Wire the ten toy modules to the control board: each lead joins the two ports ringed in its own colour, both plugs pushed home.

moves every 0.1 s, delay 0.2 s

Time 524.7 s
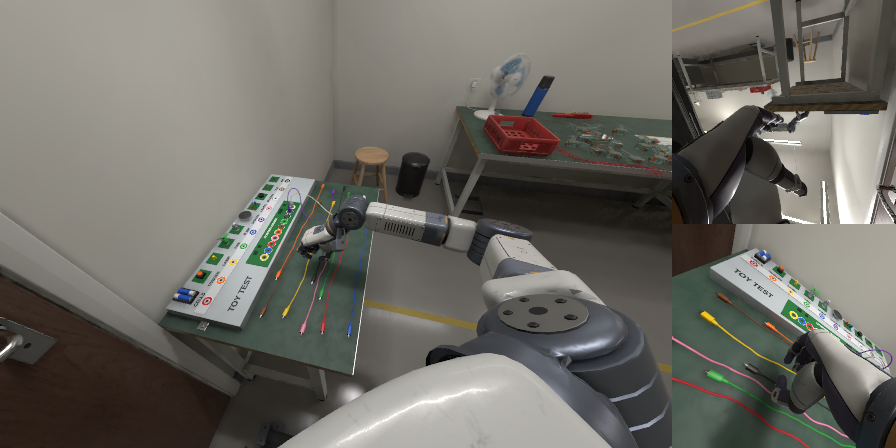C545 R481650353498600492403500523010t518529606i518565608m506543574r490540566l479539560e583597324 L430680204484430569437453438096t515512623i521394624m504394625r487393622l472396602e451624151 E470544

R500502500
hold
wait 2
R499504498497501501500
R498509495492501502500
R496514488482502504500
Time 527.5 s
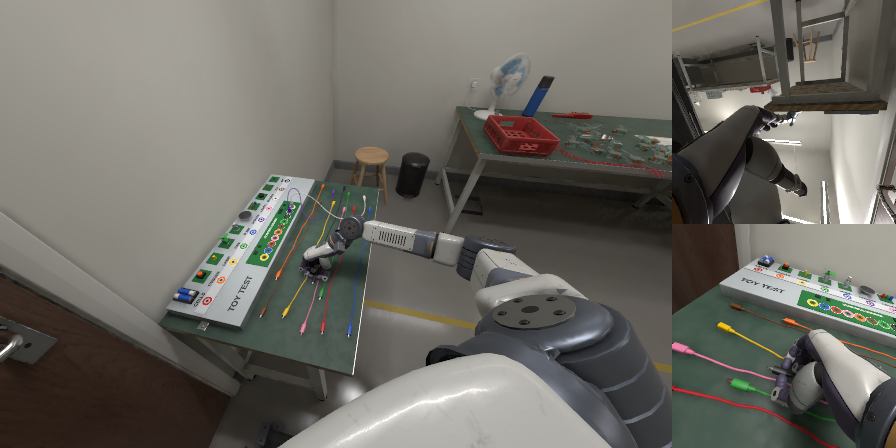C545 R479662346488591459404500527003t518530606i519553609m506543574r490540566l479539560e578605322 L430680204484430569437453438096t515512623i521394624m504394625r487393622l472396602e451624151 E470544

Rt500511496i502491494l501500497
R499501499t500510496m500500497r500500497
R498498500i502489493m500500497r500500497l501501498
R497487503501500500500t500510495m500500497r500500497l500500498
R495471508503500500500m500500497r500500497l500500498
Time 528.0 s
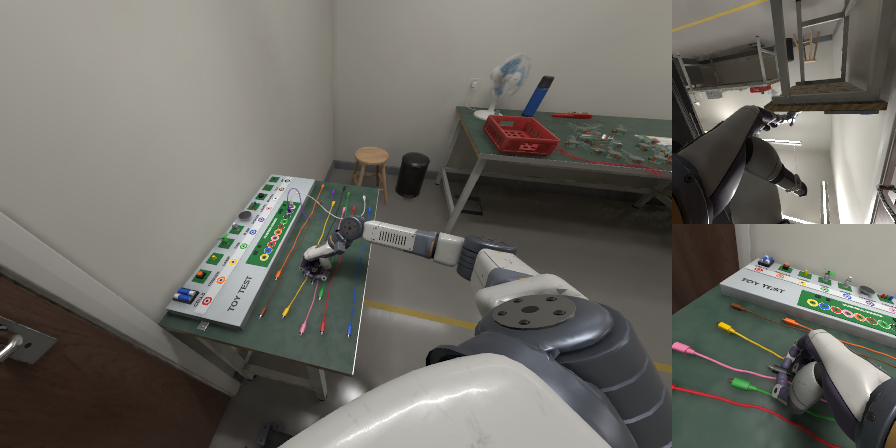C545 R479662346488591459404500527001t519533607i519554609m506544570r490540563l479539557e578605322 L430680204484430569437453438096t515512623i521394624m504394625r487393622l472396602e451624151 E470544

R492457517509500498500m500500497r500500497l500500498
R487450528518500496500
R481451539527500494500i500488492m500500497r500501498l500501498
R476457547534500493500
R474466551538500492500e472484520
